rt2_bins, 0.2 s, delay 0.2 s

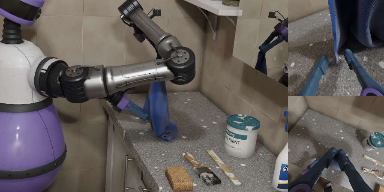R 471 -337 1237, 58 -33 -74, -55 -83 -6, 2. L 492 -274 951, 52 -67 -53, -79 -61 0, 39. Camera -1140 -1096 1674, 84 42 -33, 47 -88 7

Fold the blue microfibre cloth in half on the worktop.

0 128 128 128 128 128 128 254 128 127 128 128 128 128 249
